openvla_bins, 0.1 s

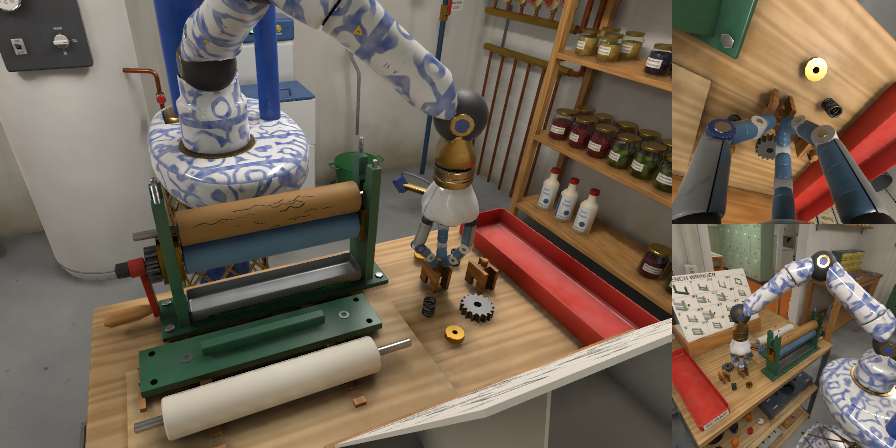R 183 57 763, 4 82 57, 93 -25 29, 3, tips 0 -19 145, 5 0 146, -4 1 146. Base. Camera 519, 2 -84 -54

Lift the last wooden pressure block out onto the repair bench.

128 129 129 128 128 128 82 128 126 129 129 129 131 127 128 131 128 128 128
